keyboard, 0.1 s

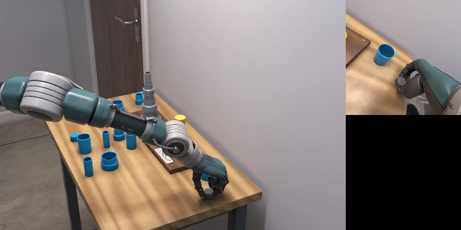R 90 773 1010, -1 100 -1, 95 1 31, 22, tips 15 27 124, 23 64 126, 6 64 125, -9 40 62, -21 40 56. Base. Camera 796, -1 47 88, 100 1 0

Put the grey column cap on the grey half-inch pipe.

> x15 thumb 0 1 0 middle 0 -1 0 ring 0 0 -2 little 0 1 0
